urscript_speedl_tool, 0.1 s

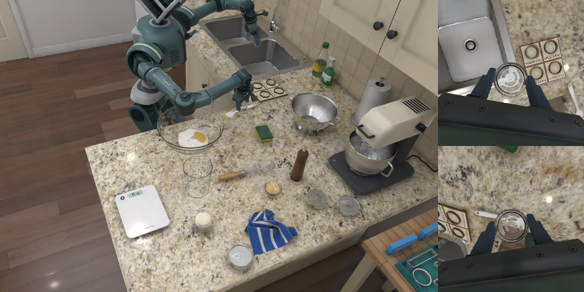R 179 1127 1437, 9 96 27, -62 26 -74, 57. L 273 1009 1874, 38 92 -1, -4 0 -100, 56. Base. Camera 1240, 4 70 71, 100 -5 0

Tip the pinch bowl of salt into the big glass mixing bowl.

speedl(in_tool([0.012, 0.040, 0.130, -0.36, 1.05, -0.56]), a=5) # right
rq_move(145) # right
speedl(in_tool([0.000, 0.000, 0.000, 0.00, 0.00, 0.00]), a=5) # left
rq_move(147) # left
set_base([0.000, 0.000, 0.00])
